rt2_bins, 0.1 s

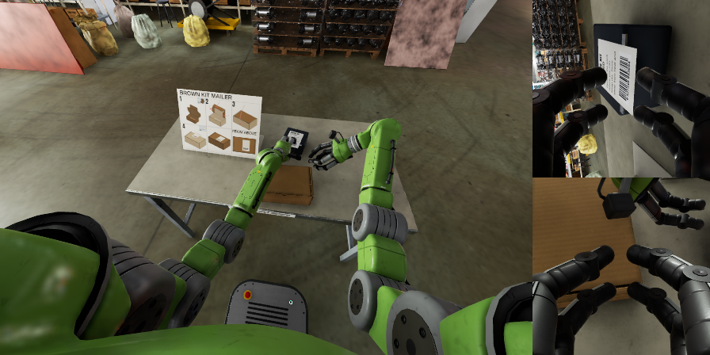R 615 -116 156, 4 71 -71, 100 -6 0, 9, tips 18 -13 147, 18 13 147, -18 13 147, -18 -13 147. L 745 -12 103, 85 -30 -44, -43 10 -90, 24, tips 19 20 147, 18 -20 147, -18 -20 147, -18 20 147. Base. Camera 107 10 708, 58 9 -81, 14 -99 0

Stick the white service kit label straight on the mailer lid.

0 128 128 128 128 128 128 235 128 128 128 128 128 128 128 128 128 128 128 128 130 128 125 129 130 128 207 128 128 128 128 128 128 128 128 128 128 128 128 128 128 128
